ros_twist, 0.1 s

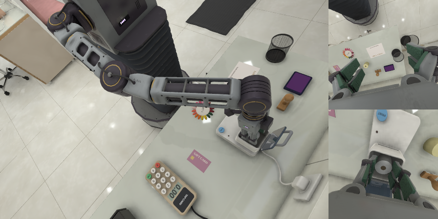R 807 -129 93, 20 -1 -98, 0 100 -1, 41. L 557 222 358, 0 0 -100, 0 100 0, 112. Camera 805 -370 718, -47 18 -87, 73 63 -26

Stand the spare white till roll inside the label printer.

right_twist: {linear: {x: 0.000, y: -0.001, z: -0.006}, angular: {x: 0.00, y: 0.00, z: 0.00}}
right_gripper: {position: 0.035}
left_twist: {linear: {x: -0.003, y: 0.002, z: 0.001}, angular: {x: 0.00, y: 0.00, z: 0.00}}
left_gripper: {position: 0.112}
